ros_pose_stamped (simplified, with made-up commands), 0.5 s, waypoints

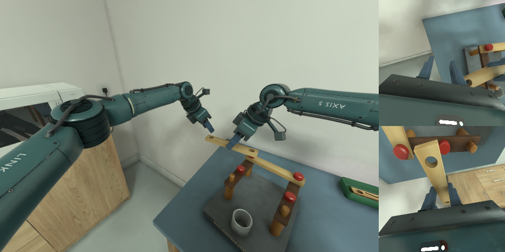R 541 -113 195, 21 38 -90, -87 49 1, 29. L 658 -33 196, 28 -50 -82, -87 -49 0, 40. Base. Camera 122 8 475, 89 7 -46, 8 -100 0
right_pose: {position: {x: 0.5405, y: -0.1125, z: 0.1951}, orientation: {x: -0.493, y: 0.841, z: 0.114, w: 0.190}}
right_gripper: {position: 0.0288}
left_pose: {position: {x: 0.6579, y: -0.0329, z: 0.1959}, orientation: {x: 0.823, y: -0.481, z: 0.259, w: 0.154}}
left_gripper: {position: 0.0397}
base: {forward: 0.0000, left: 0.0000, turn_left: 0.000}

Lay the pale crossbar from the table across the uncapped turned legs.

right_pose: {position: {x: 0.5394, y: -0.1131, z: 0.1962}, orientation: {x: -0.493, y: 0.841, z: 0.114, w: 0.191}}
right_gripper: {position: 0.0007}
left_pose: {position: {x: 0.6566, y: -0.0334, z: 0.1963}, orientation: {x: 0.825, y: -0.479, z: 0.259, w: 0.149}}
base: {forward: -0.1177, left: 0.0131, turn_left: -0.177}
